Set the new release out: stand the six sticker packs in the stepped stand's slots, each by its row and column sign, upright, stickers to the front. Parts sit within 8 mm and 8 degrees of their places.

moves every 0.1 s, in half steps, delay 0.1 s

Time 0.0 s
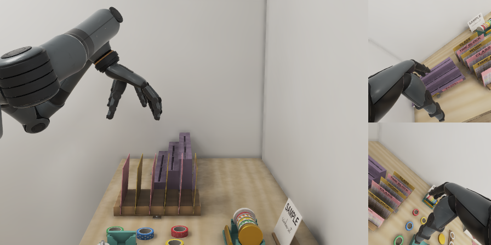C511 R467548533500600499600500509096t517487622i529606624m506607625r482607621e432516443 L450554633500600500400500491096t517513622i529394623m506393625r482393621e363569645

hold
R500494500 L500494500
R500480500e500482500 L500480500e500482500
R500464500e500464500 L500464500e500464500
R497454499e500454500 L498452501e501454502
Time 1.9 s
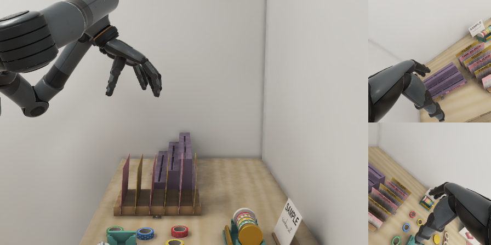C511 R467533533500600499600500509096t517487622i529606623m506607625r482607621e432501443 L450539633500600500400500491096t517513622i529394623m506393625r483405622e363554646

Lr502530451
Lr500507470
Lr500499489
Lr500500496
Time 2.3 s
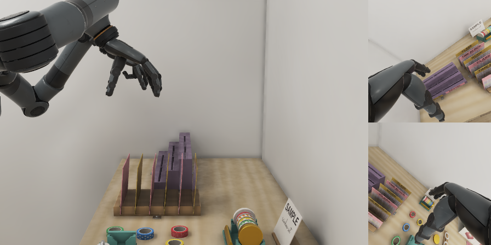C511 R467533533500600499600500509096t517487622i529606623m506607625r482607621e432501443 L450539633500600500400500491096t517513622i529394623m506393625r487460571e363554646

L500504489t500495501i499505501m500506500e495494504
L504510471t500489502i499511501m500511500e487484511
L512520446t500487502i499511501m500512500e492482512
L519530420500502500500t500488501i499512500m500512500
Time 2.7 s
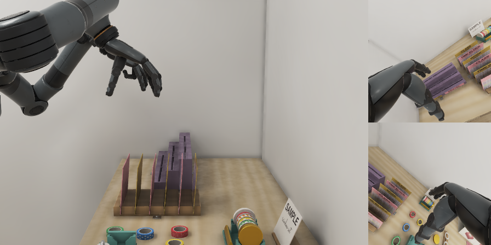C511 R467533533500600499600500509096t517487622i529606623m506607625r482607621e432501443 L451540630500600500400500491094t517510623i528400625m506398625r487460567e362553647

L524538405500504500500i499512500m500512500
L529542401500504500500i499511500m500512500
L528546404499504498500t500497498i499511500m500512500
L527552407499506498500t500492499i499512500m500512500
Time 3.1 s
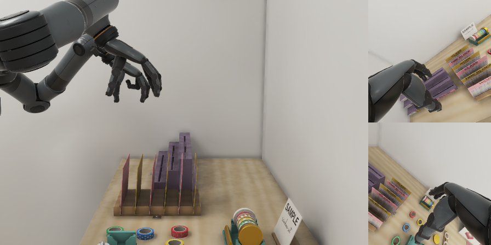C511 R467533533500600499600500509096t517487622i529606623m506607625r482607621e432501443 L456548611500600500400500493066t517497624i527415625m506413625r487460567e367551647

L523556408500506500500t500489500i499512500m500512500e540520476
L523560412500506500500t500488500i499512500m500512500e540534464
L520568416t500489500i499506500m500510500
L517574419497504499500t500490500i499506500m500505500
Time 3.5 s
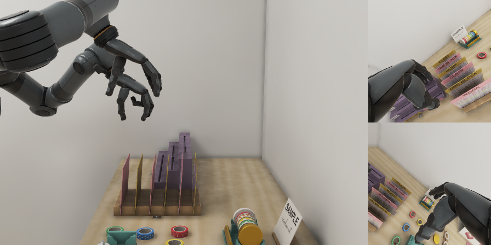C511 R467533533500600499600500509096t517487622i529606623m506607625r482607621e432500443 L462560591500600501400500497042t517487624i526429625m506428625r487460567e376555642

L513574431t500490500m500503500
L507570446t500499499i500503499m500502499
L502556465t501489498i499507498m500507498r500499498
L499538481500500500500t500497500i500501500m500501500r500499500
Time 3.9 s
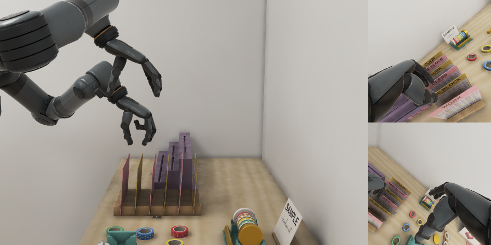C511 R467533533500600499600500509096t517487622i529606623m506607625r482607621e432500443 L465576576500600500400500499026t517476624i525434625m506434625r487460567e379561635

L500522494i500499501
L500510500t499500500i500499500m500499500r500500501
L500504500t499499500i500498500m500498500
hold
